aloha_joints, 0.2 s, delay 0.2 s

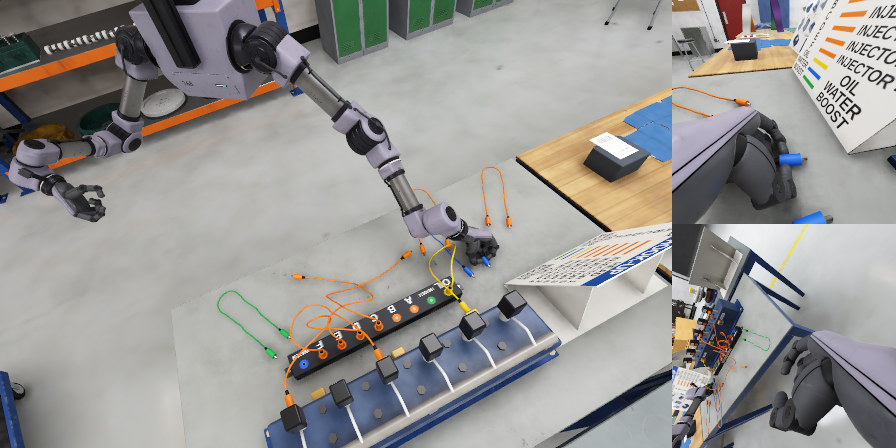R joints 20 31 108 92 -100 68, 456 -200 272, -48 86 -18, 67 23 -70, 12, tips 16 27 108, 23 66 110, 5 43 74, -11 40 66, -27 38 60. L joints 0 49 37 9 -46 141, 221 876 -2, 38 36 -85, 77 -63 7, 4, tips 16 -32 108, 22 -58 110, 5 -43 74, -11 -40 66, -27 -37 59. Torso joints 500. Base. Camera 799 726 893, -54 -30 -79, -32 94 -13
[-0.006, 0.857, 0.639, 0.157, -0.804, 2.469, 0.04, 0.016, -0.032, 0.108, 0.022, -0.058, 0.110, 0.005, -0.043, 0.074, -0.011, -0.040, 0.066, -0.027, -0.037, 0.059, 0.348, 0.548, 1.877, 1.597, -1.745, 1.195, 0.13, 0.016, 0.027, 0.108, 0.023, 0.066, 0.110, 0.005, 0.043, 0.074, -0.011, 0.040, 0.066, -0.027, 0.038, 0.060, 0.500, 0.000, 0.000, 0.000]

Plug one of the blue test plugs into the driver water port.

[-0.009, 0.855, 0.639, 0.153, -0.800, 2.476, 0.00, 0.019, -0.053, 0.097, 0.021, -0.038, 0.096, 0.005, -0.043, 0.070, -0.011, -0.040, 0.062, -0.027, -0.038, 0.057, 0.348, 0.550, 1.877, 1.599, -1.744, 1.194, 0.13, 0.016, 0.027, 0.109, 0.022, 0.066, 0.110, 0.005, 0.043, 0.074, -0.011, 0.040, 0.066, -0.027, 0.038, 0.059, 0.500, 0.000, 0.000, 0.000]
